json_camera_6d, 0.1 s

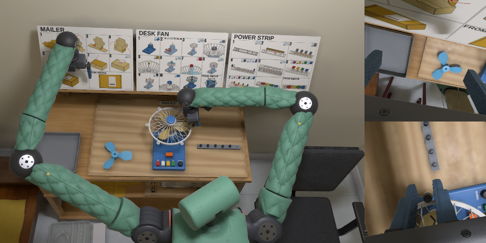R 77 0 1812, 27 51 82, 1 85 -53, 21. L -478 -209 1666, -7 53 84, 100 2 7, 110. Camera 1762, 7 -53 -85
{"right": {"position": [0.077, 0.000, 1.812], "rotation": [0.962, -0.149, -0.228, 0.005, 0.846, -0.533], "gripper": 0.021}, "left": {"position": [-0.478, -0.209, 1.666], "rotation": [-0.018, -0.847, 0.531, 0.997, 0.022, 0.069], "gripper": 0.110}}

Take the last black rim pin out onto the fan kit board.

{"right": {"position": [0.055, -0.007, 1.806], "rotation": [0.962, -0.149, -0.227, 0.005, 0.847, -0.532], "gripper": 0.021}, "left": {"position": [-0.478, -0.210, 1.666], "rotation": [-0.018, -0.848, 0.530, 0.997, 0.022, 0.070], "gripper": 0.110}}
